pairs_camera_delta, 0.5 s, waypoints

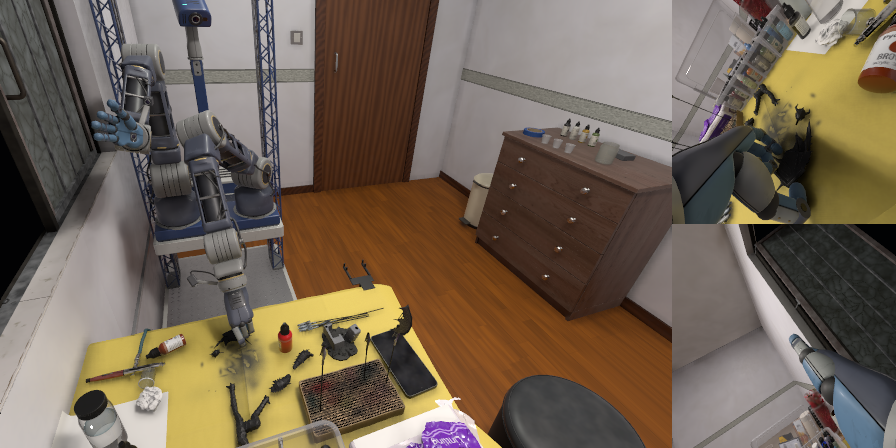R -356 -182 676, 91 14 -39, -41 9 -91, 24, tips 47 87 62, 22 118 84, 4 129 86, -15 122 81. L -227 264 838, 0 84 54, -43 -49 76, 28, tips 13 -11 90, 13 -67 91, 5 -36 62, -8 -34 55. Camera 1393, 4 -85 -52

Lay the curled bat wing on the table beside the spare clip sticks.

R: position x=+0 y=+0 z=+0 rotation rx=-0.1 ry=+0.0 rz=+0.0 grip=+1 thumb thumb_x=+0 thumb_y=+0 thumb_z=+0 index index_x=+0 index_y=+2 index_z=-3 middle middle_x=+0 middle_y=+0 middle_z=+0 ring ring_x=+0 ring_y=-1 ring_z=+0 | L: position x=+0 y=+1 z=+1 grip=-7 thumb thumb_x=+1 thumb_y=-5 thumb_z=+0 index index_x=+1 index_y=+7 index_z=+0 middle middle_x=+0 middle_y=+0 middle_z=+0 ring ring_x=+0 ring_y=+0 ring_z=-1
